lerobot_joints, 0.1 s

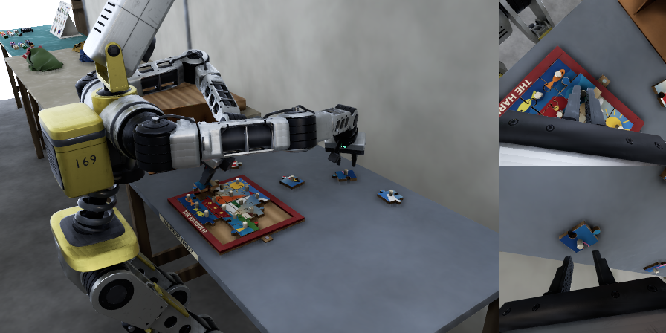R joints 88 19 -105 50 -75 48 -13, 670 -112 856, 38 32 -87, -64 77 0, 34. L joints 96 1 -109 103 111 -94 38, 265 29 864, -24 44 -87, 87 50 1, 10. Torso joints 360. Base. Camera -243 -1065 1486, 46 77 -44, 85 -53 -4
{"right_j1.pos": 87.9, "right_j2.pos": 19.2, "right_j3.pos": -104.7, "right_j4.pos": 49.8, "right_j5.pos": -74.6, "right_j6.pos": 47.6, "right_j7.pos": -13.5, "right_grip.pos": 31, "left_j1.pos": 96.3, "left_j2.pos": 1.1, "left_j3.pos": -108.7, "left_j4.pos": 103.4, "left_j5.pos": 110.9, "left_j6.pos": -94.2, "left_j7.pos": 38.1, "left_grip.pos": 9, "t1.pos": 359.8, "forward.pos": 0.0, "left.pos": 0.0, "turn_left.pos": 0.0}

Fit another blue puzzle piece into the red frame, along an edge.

{"right_j1.pos": 88.2, "right_j2.pos": 19.3, "right_j3.pos": -104.7, "right_j4.pos": 50.0, "right_j5.pos": -74.6, "right_j6.pos": 47.7, "right_j7.pos": -13.4, "right_grip.pos": 31, "left_j1.pos": 95.2, "left_j2.pos": 0.4, "left_j3.pos": -110.8, "left_j4.pos": 102.9, "left_j5.pos": 110.0, "left_j6.pos": -91.7, "left_j7.pos": 38.2, "left_grip.pos": 0, "t1.pos": 358.0, "forward.pos": 0.0, "left.pos": 0.0, "turn_left.pos": 0.0}
